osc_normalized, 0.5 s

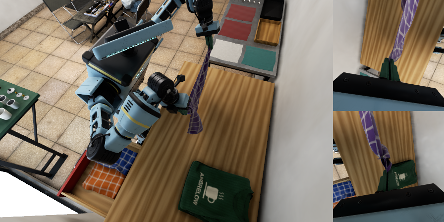R 479 -199 1224, 37 18 -91, 93 3 38, 2. L 467 232 1231, 38 -17 -91, -93 -3 -38, 2. Base. Camera 588 -547 1852, -25 44 -86, 91 41 -5

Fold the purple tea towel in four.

[0.000, 0.000, 0.000, 0.000, 0.000, 0.000, 0.99, 0.000, 0.000, 0.000, 0.000, 0.000, 0.000, 0.92, -0.108, 0.000, 0.007]
